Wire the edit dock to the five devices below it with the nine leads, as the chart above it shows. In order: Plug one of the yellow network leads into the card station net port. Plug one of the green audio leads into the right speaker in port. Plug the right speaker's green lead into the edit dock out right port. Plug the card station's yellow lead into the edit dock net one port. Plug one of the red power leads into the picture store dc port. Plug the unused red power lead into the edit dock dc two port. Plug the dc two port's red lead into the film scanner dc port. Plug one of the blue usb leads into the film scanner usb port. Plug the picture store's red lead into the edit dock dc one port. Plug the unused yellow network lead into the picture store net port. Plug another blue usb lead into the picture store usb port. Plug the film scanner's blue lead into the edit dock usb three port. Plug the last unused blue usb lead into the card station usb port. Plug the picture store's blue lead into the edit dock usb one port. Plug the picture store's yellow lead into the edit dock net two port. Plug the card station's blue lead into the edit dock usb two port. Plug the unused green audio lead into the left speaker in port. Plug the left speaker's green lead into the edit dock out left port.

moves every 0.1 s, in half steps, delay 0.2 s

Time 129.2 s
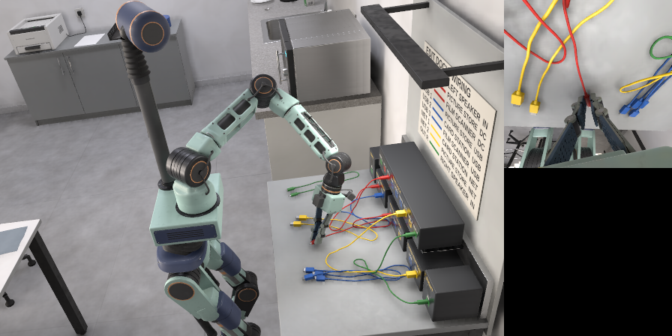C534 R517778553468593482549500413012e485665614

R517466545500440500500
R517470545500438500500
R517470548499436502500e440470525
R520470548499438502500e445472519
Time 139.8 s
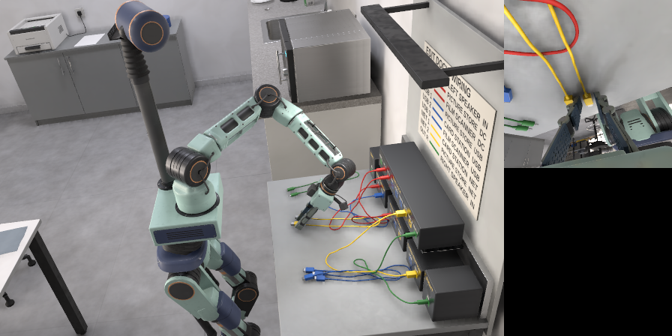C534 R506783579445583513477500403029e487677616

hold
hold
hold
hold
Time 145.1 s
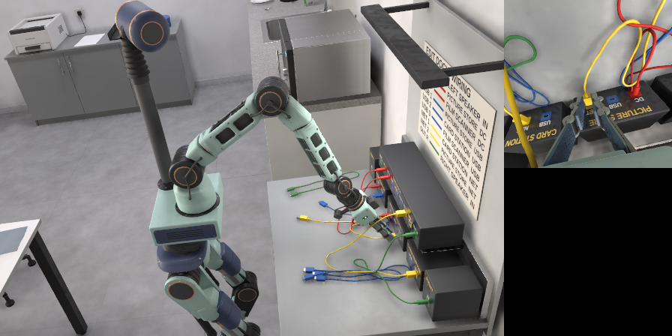C534 R576776543557582503496499600017e494643552

hold
hold
R516500500
R520500501
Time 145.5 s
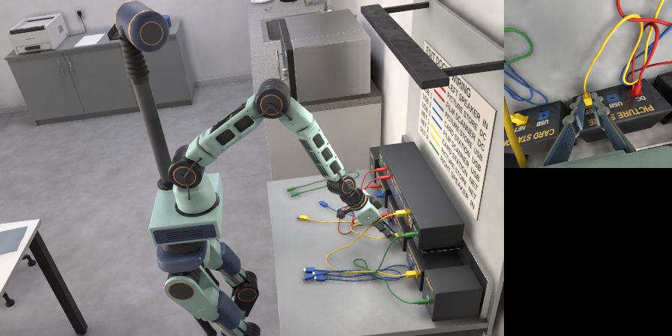C534 R578776543557582503496500600017e494644550

R526500501
R528500500
hold
hold
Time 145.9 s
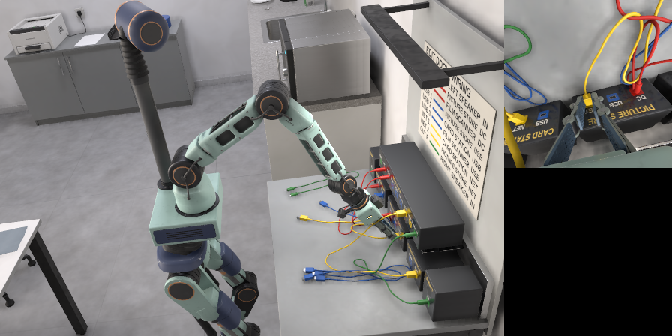C534 R579776543556583503496500600017e494644549

R513500500
R504500501e501500521
R500500500
R497500500
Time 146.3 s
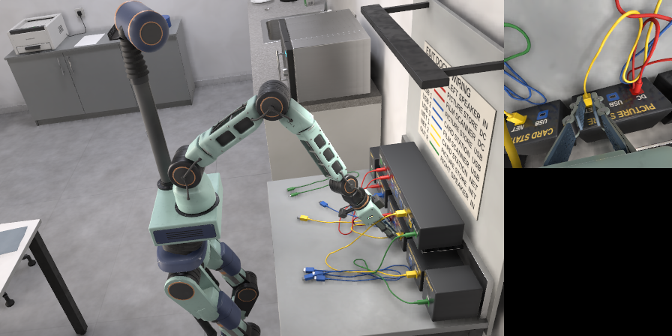C534 R579776543556583503496499600017e494644549

hold
hold
R500500500500500500510
hold
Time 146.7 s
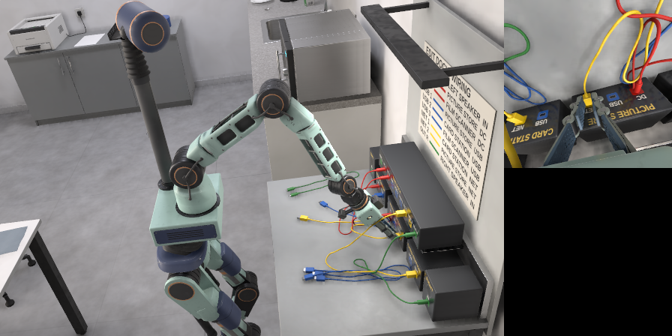C534 R579776543557582503496499600017e494644551

hold
hold
hold
hold
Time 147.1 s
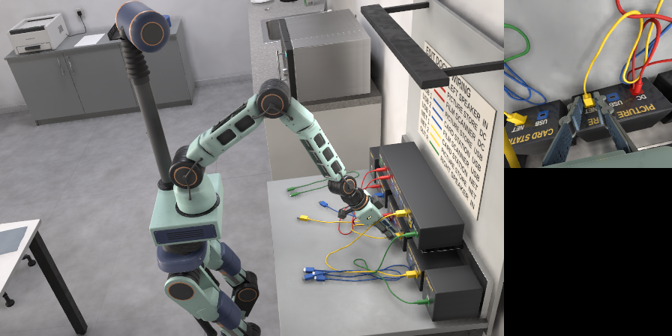C534 R579777543557582503496499600027e494644551

hold
R494484501
R486468504
R479460516
R476464529500500500504
R477472533
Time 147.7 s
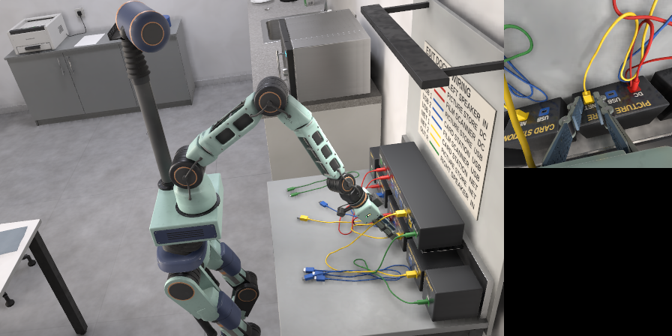C534 R577773543557582503496499600027e492641551

R481480529
R490490518
hold
hold
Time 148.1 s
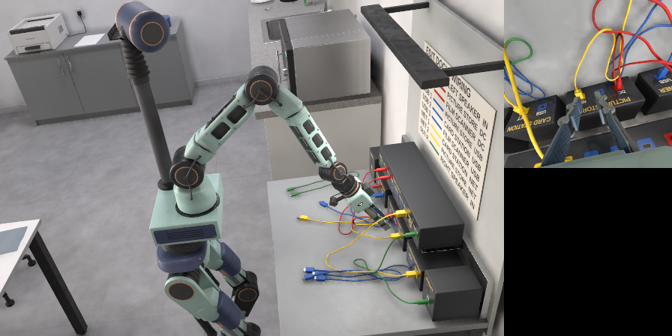C534 R573767550557582503496499600031e487635557

hold
hold
hold
R500500497
R499502494497498500500
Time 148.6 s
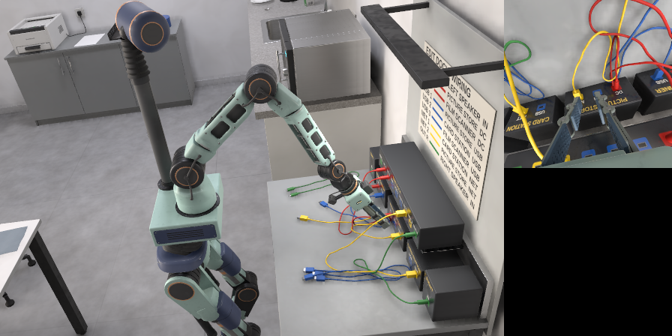C534 R572766550557582503496499600031e487634557

R502504488495496503500e502502488
R501506483492496506500e502502473
R499506476491496508500e501502464
R492508478491492511500e501504462
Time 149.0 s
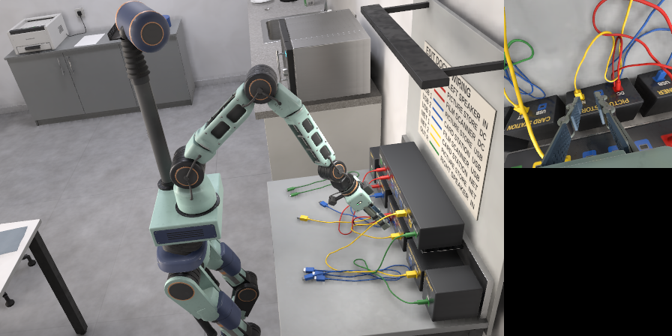C534 R572767549556583502495502600031e487635556

R491508482491488514500
R489508488494486516500e497506453
R487504497499484517500e496506452
R486500507503480515500e494504454
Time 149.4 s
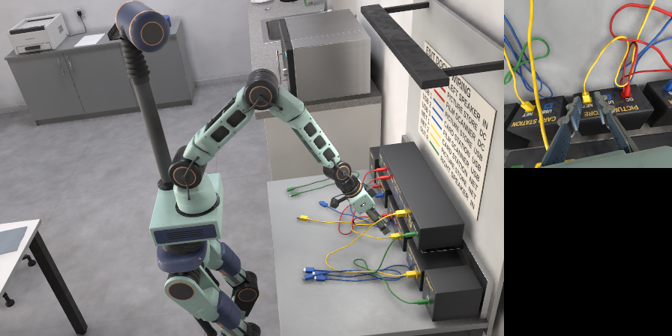C534 R571768545550587499489508599031e487635548

R488494511505480512500e492504457
R490492515508482509500e492504462
R496490515508486506500e494504469
R498492512507490504500e497502479
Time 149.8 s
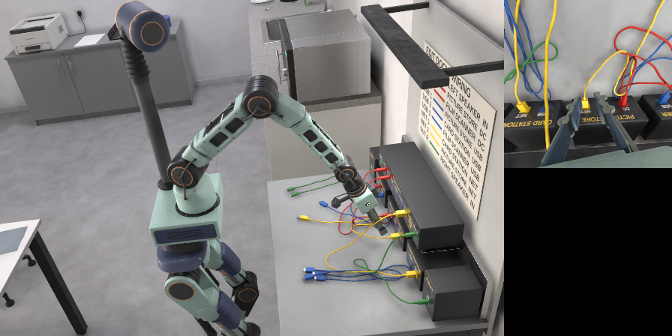C534 R569769545540592504477506597031e486636539

R499496507e497502487
Re498502493
hold
hold
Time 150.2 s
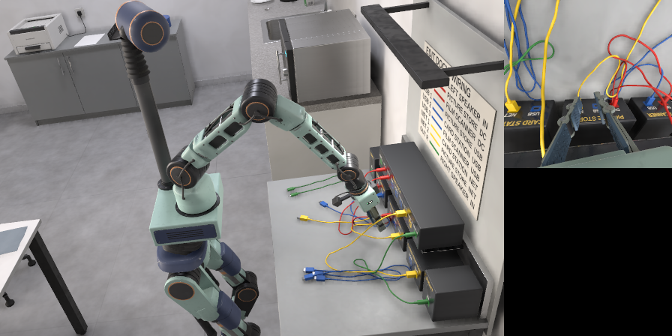C534 R568767548535593512468500595031e485637534

R487472494500480500500
R472444487500460500500
R461422478500446500500
R455416478502436501500
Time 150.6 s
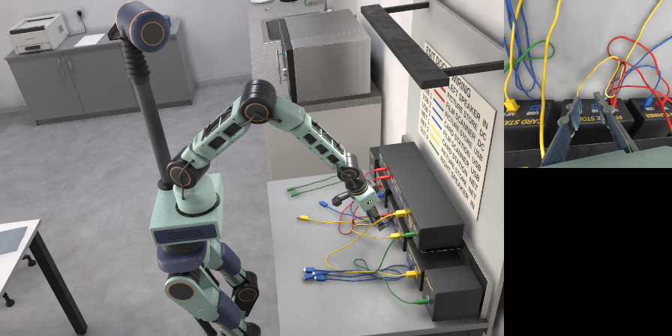C534 R567765548534593514462500592031e483636531

R452426476503432500500e443492434
R451446475503430500500e456504443
R448474478502430501500e474518444
R451496477502430501500
